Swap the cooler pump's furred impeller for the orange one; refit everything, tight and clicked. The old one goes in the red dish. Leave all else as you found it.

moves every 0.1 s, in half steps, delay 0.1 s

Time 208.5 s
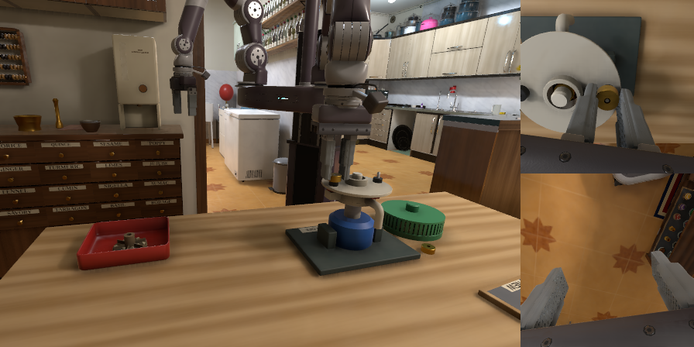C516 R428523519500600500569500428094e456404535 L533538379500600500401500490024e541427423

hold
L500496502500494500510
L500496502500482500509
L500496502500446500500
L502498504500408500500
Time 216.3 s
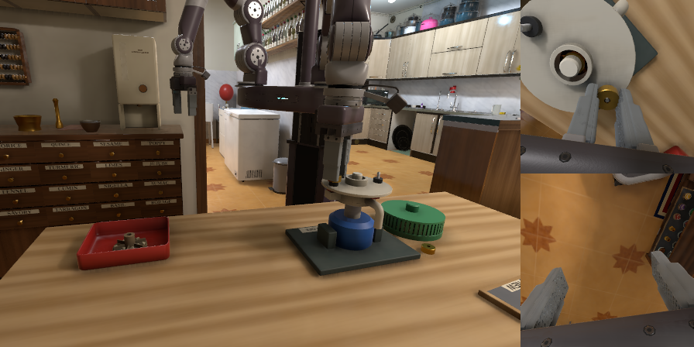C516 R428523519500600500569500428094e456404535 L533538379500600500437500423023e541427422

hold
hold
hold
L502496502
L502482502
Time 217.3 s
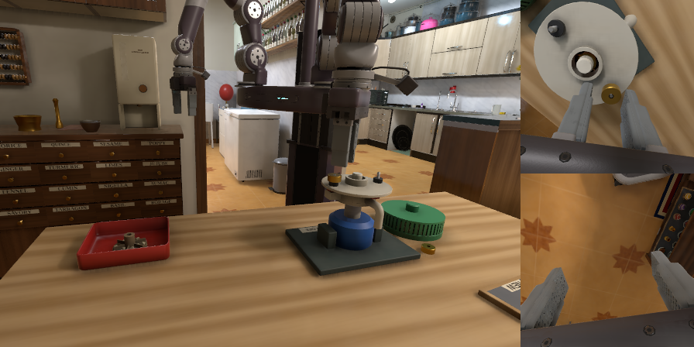C516 R428523519500600500569500428094e456404536 L537530379500600500451500413034e544422425

L590500504500432500500
L592500504500428498500
L592498504500424498500
L592498504500422498500
L592504504500420500500
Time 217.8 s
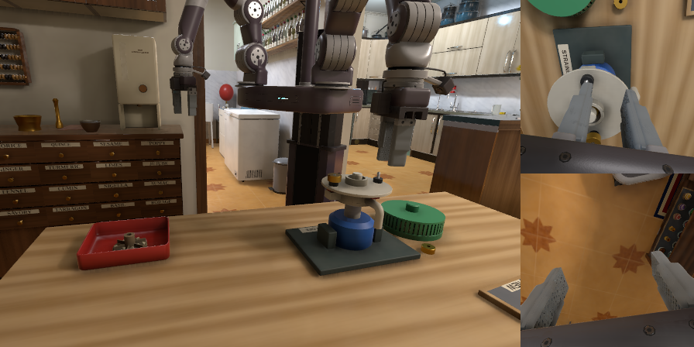C516 R428523519500600500569500428094e456404535 L561530379499600500513500401034e556421426

L590512504500418500500
L582528505502416498500
L574546503502418498500
L554566504500418498500
L534580504500418498500
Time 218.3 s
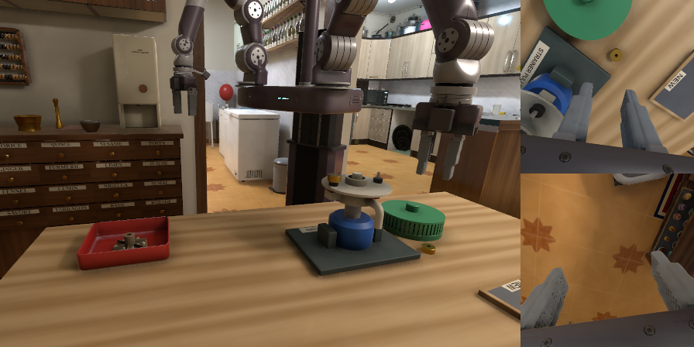C516 R428522519500600500569500428094e456404535 L582538380499600500577501436034e569426424

L516588503500422498500
L506590502498426498500
L500590500498428498500
L498584502498430498500
L498568502500436500500
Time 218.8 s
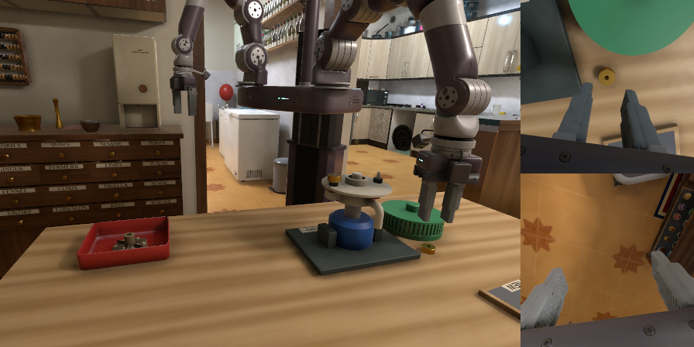C516 R428522519500600500569500428094e456404535 L586561380500600500600500500034e574443417

L498546502498446500500
L498522502498466500500
hold
hold
L500498502
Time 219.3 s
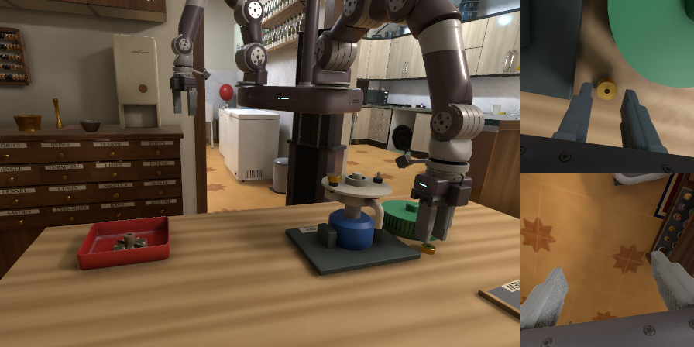C516 R428523519500600500569500428094e456404535 L585569380500600500595501532034e575452415

L500502502
L500512502
L500522502
L500524502500500498500
L500520502
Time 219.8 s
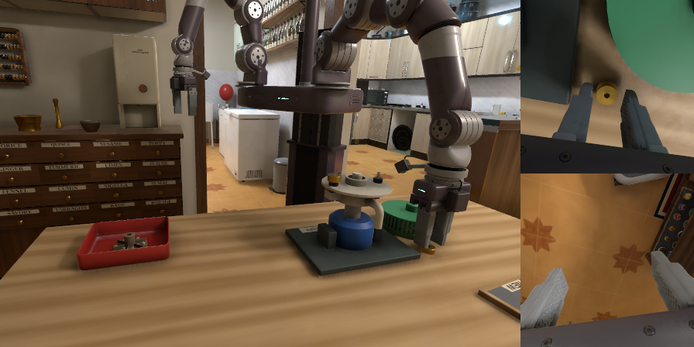C516 R428522519500600500569500428094e456404535 L585573380500600500595500531034e575455414

L500510502
L500502502
hold
L500496502500500500466
hold
hold
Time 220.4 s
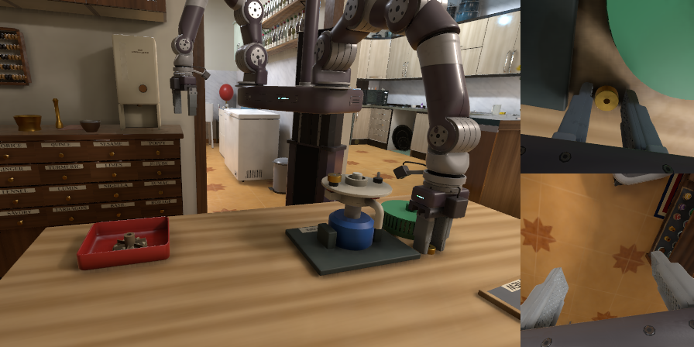C516 R428522519500600500569500428094e456404535 L586575380500600500595500532025e575457413

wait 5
L498496504
hold
hold
hold
L500480502
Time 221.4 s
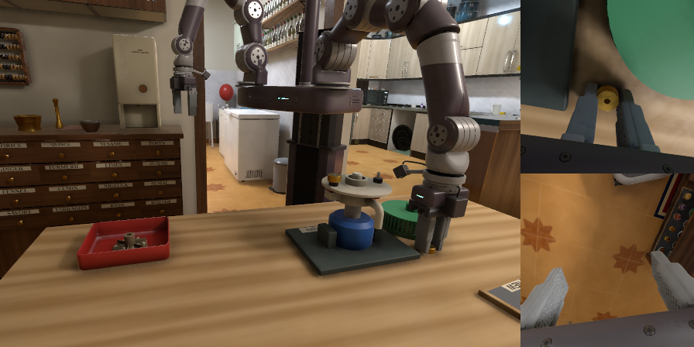C516 R428522519500600500569500428094e456404535 L585575380500600500595500532024e575457414

L500458502500496500500
L500438502500476500500
L500430504500452500500
L500426502500436500500
L500426502500428502500
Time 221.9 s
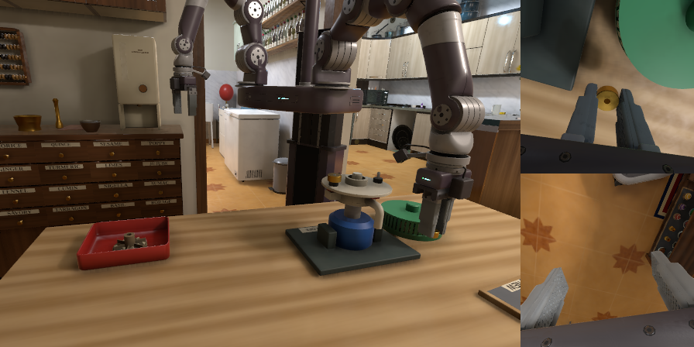C516 R428523519500600500569500428094e456404535 L585564380500600500588500547024e574448416

L500426502500422502500
L498426504500418500500
L494426504500414500500
L490426505502412500500
L478430507502410500500
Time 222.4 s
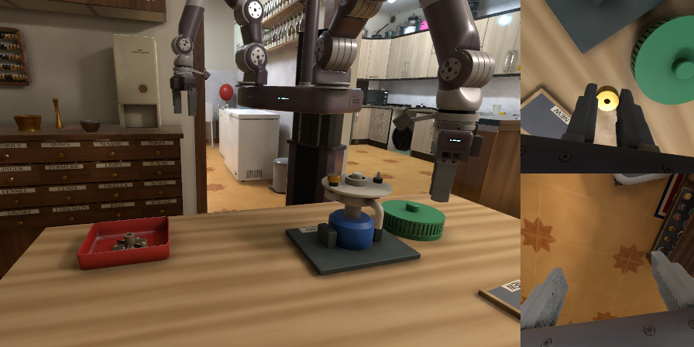C516 R428522519500600500569500428094e456404535 L585545380500600499536501593024e572433421

L467436510500410500500
L453448513500410500500
L445460518500410502500
L437472520500412500500
L431484520500414500500
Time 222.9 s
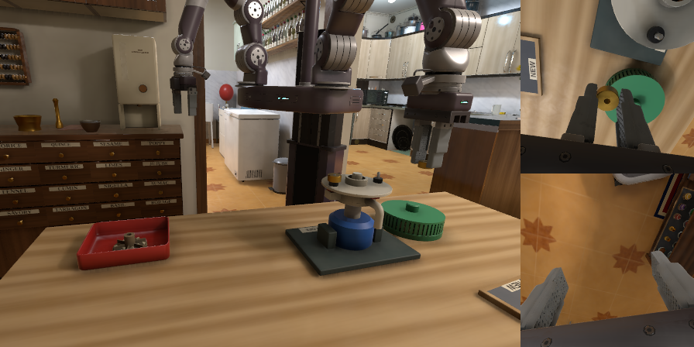C516 R428523519500600500569500428094e456404535 L576531383500600500457500590024e565421428

L429492521500420500500
L433498518500424502500
L449502515500430502500
L469502510500438502500
L484502507500462500500
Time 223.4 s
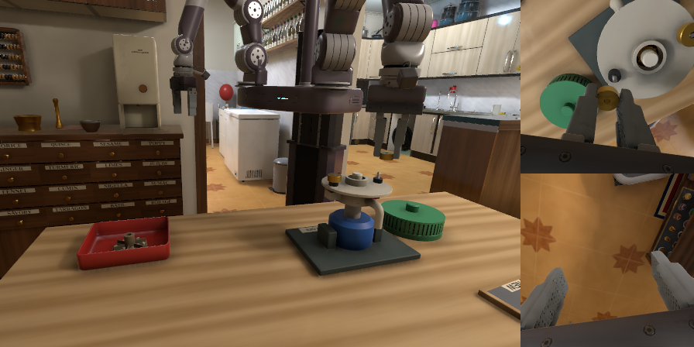C516 R428523519500600500569500428094e456404535 L559529387500600500408500540024e556417430

L494500504500484500500
hold
hold
hold
L502502500
L502506498
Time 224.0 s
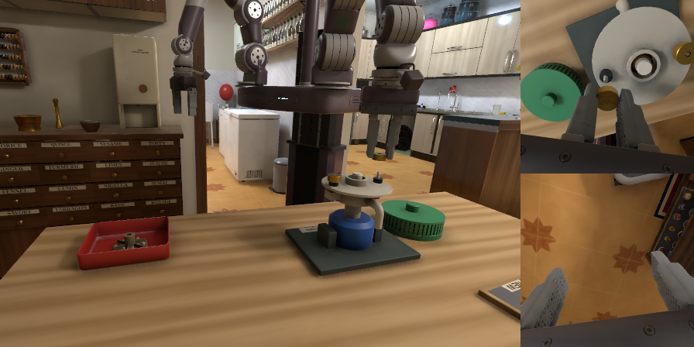C516 R428523519500600500569500428094e456404535 L557529388500600500403500523024e555417431

L502508496
L500508496
L500508498
L500508498
L502508498
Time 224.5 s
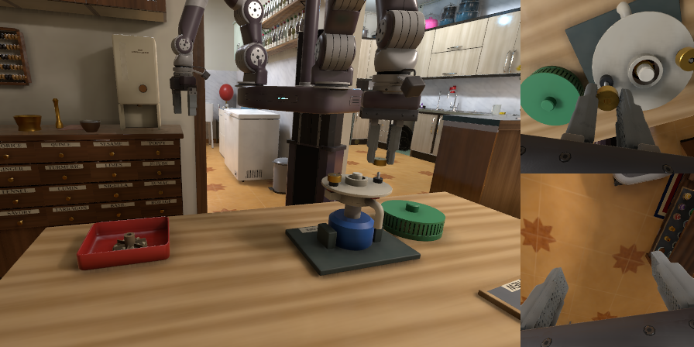C516 R428523519500600500569500428094e456404535 L557532386500600500403500523024e555419429

L502508500
L500508504
L500510504
L500510502
L500508502
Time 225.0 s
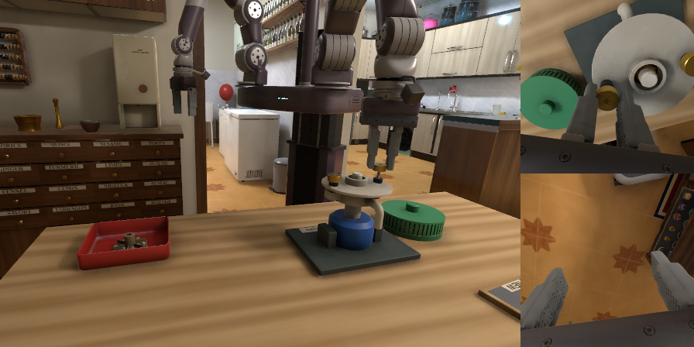C516 R428523519500600500569500428094e456404535 L557535386500600500403500523024e555421427

L500508502
L500508502
L500504502
hold
hold
